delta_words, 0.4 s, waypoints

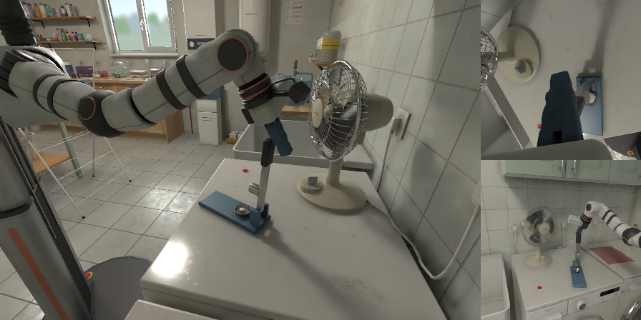R 93 185 431, 47 88 1, -44 24 -87, 0. Camera 421, 0 44 90, 100 0 0

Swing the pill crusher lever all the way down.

R left 14 up 2 away 10 tipaway 0
